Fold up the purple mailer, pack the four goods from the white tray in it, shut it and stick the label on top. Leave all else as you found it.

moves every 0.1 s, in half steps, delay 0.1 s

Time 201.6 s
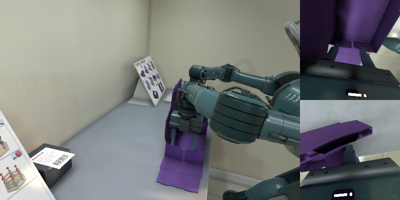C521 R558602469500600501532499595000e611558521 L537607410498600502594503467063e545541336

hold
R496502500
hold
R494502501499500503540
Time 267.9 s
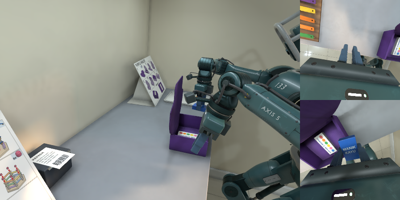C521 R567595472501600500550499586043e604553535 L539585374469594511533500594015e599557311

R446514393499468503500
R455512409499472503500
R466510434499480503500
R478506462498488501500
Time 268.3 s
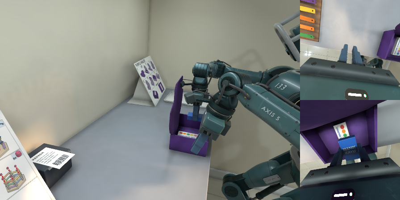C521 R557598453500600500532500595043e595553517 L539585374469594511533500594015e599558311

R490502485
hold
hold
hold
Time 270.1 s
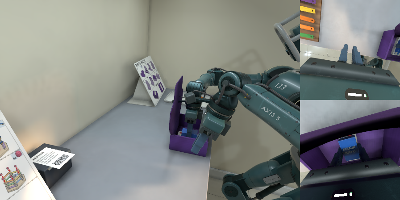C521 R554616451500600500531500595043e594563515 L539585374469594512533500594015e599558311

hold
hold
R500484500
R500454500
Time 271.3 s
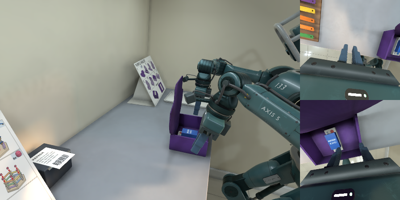C521 R564595471493600503534500594055e604552534 L539585374469594512533499594015e599558311

R564488613505506509500
R561488613506506511500
R556488615505508509500
R548490622504508507500
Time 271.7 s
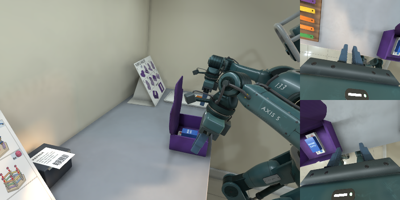C521 R579592497483598506539501592055e630553558 L539585374469594512533499594015e599558311

R536494626504510503500e620506552
R524498628503510501500
R516500629502512499500
R514500630502512499500
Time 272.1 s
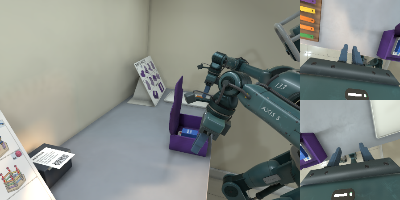C521 R585590520481598509544500590055e649554566 L539585374469594512533499594015e599558311

R514500630500512500500
R516500629500512500500
R515500628502512499500
R513498629502512499500
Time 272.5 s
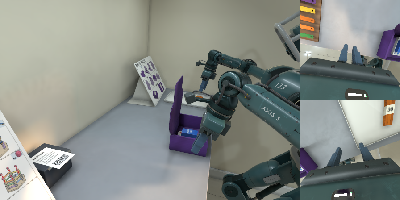C521 R588590548482598510552501585055e666557568 L539585374469594512533500594015e599558311

R512504627502512499500
R514516626501510502500
R512536618501508502500
R510562601
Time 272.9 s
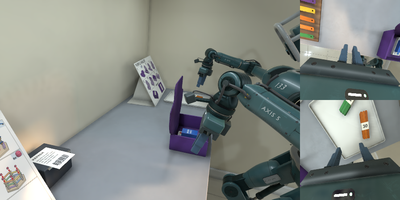C521 R591591575483598512559500581055e673558568 L539585374469594512533500594015e599558311

R508570575502502499500
R504560552
R501538529
hold
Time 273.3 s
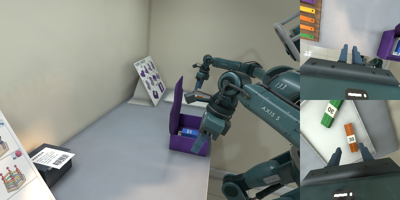C521 R593604592484598512560500580055e675561568 L539585374469594512533500594015e599558311

R498504501
R500500500
hold
R496510502500500500495
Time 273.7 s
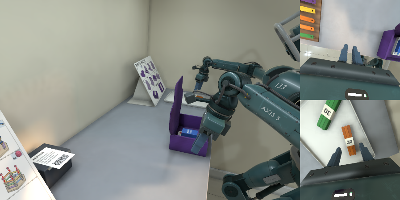C521 R593606593484598512560500580055e675561568 L539585374469594512533500594015e599558311

R492528506500498500500
R490544512500496500500e490502503
R489550513500496500500e492500502
R489546510
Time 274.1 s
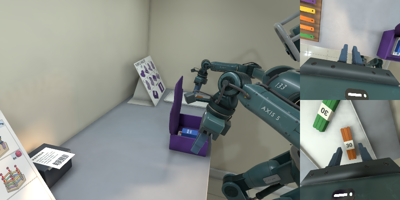C521 R592613595484598512559500581050e673562568 L539585374469594511533500594015e599557311

R494538505
R496524502
R498512501
hold
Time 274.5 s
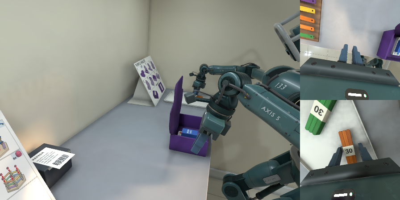C521 R591619596483598512558500581050e672562568 L539585374469594512533500594015e599558311

hold
hold
R500498500500500500471
hold
hold
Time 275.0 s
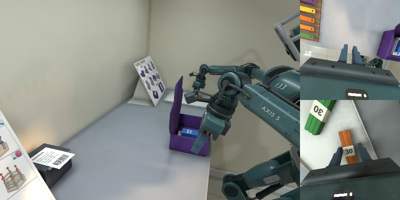C521 R591619596483598512558500581044e671562568 L539585374469594512533500594015e599558311

hold
hold
hold
R500484500
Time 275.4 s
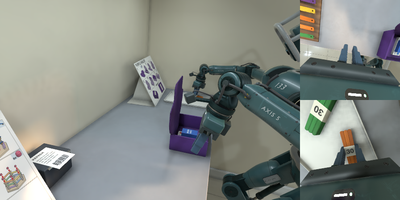C521 R591619596483598512558500581029e671562568 L539585374469594511533500594015e599558311

R500452500500500500491
R498418496
R498394492
R496400471500498500500
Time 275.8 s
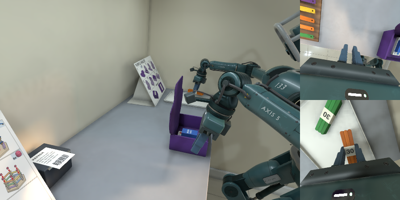C521 R590607596483598512558500581029e672561568 L539585374469594511533500594015e599558311

R495428435500494500500
R492460403500492500500
R491480383500492500500
R490492372499492498500
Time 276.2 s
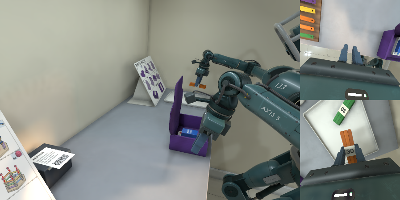C521 R589594580482598512555500583029e671558568 L539585374469594511533500594015e599558311

R490496368499492498500
R491496370497492499500e470492500
R490496368498490501500e463486499
R490496368498490501500e449488497
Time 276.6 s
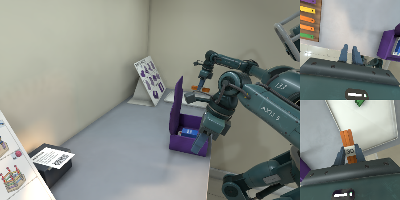C521 R587592550482598511549500587029e666557568 L539585374469594511533500594015e599557311

R491496367499490498500
R491494370499492498500
R491496370498492501500
R486496370498490501500
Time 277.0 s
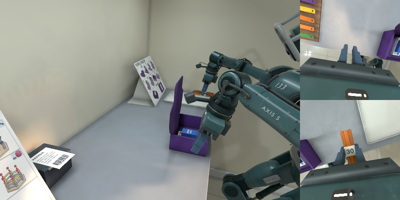C521 R585591522481598510544499590029e650555566 L539585374469594511533500594015e599558311

R480498371498490501500
R467502373499492498500e386478449
R458508377
R450510379498496501500
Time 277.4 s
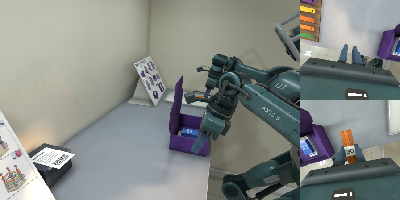C521 R580591499481598509539499592029e632552559 L539585374469594511533500594015e599558311

R447512381498494501500
R445512382498494501500
R445512382498496501500
R445512382499496503500
